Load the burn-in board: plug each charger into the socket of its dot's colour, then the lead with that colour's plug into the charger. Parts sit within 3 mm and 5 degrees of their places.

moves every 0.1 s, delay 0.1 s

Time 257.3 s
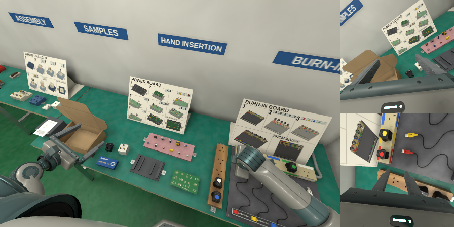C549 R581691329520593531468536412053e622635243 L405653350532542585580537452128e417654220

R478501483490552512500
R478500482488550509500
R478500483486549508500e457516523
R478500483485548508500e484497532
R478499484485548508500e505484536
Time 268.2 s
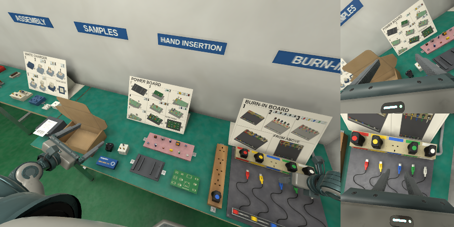C549 R632690306512594532594499467053e661578224 L405653350532542585580537452128e417654220

R425500484503499499500
R426500484503499499500
R426499485503500499500
R426499484503500499500
R425499484503500500500e475544531
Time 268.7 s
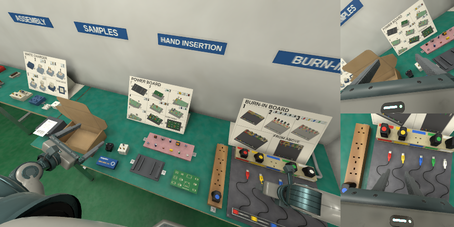C549 R603690300514592536595499467053e657589230 L405653350532542585580537452128e417654220

R426500484503500500500e470547533
R426500484503500499500
R426500484503500499500
R426499484503500499500
R428500484503500499500
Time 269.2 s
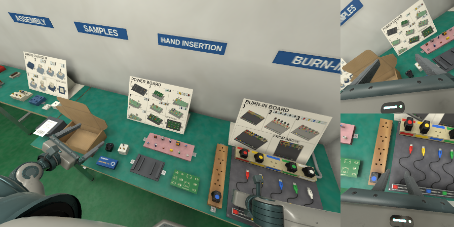C549 R573690294514590540595499467053e645609243 L405653350532542585580537452128e417654220

R436500486503500499500
R448500488
R467499492
R484499496501500500500
R495500498
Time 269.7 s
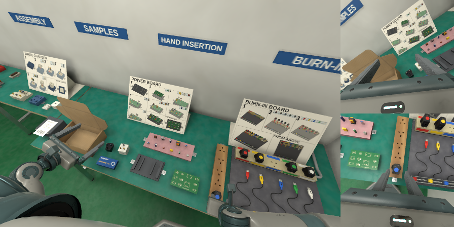C549 R552690289515589543594499467053e626628252 L405653350532542585580537452128e417654220

hold
hold
hold
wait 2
R501500498
hold
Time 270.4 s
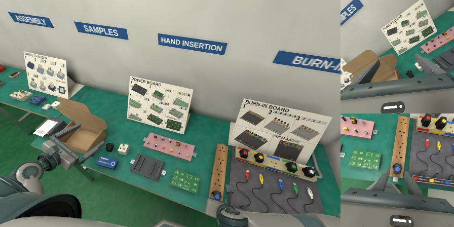C549 R551690289515589543595500467053e625629253 L405653350532542585580537452128e417654220

hold
hold
hold
R501511501
R501523503
R502533504
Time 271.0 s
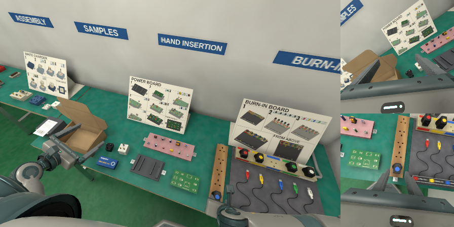C549 R551692289515589543595500467053e625629252 L405653350532542585580537452128e417654220

R501534504
R501525502
hold
hold
hold
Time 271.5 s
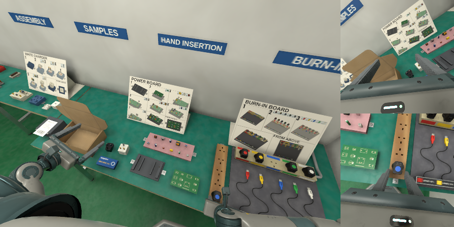C549 R552703290515589543595500467053e624631250 L405653350532542585580537452128e417654220

hold
R500499499500500500460
R500499499500500500460
R500499499500500500460
R500500499500500500490
R500497499500500500490
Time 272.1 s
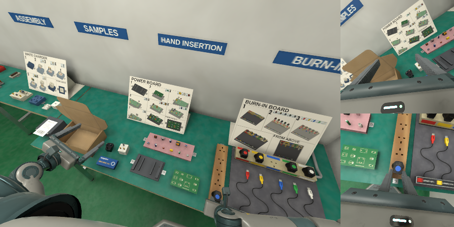C549 R552703290515589543595500467032e624631250 L405653350532542585580537452128e417654220

R500486500500500500490
R501472500
R508459503
R518455508
R536464516
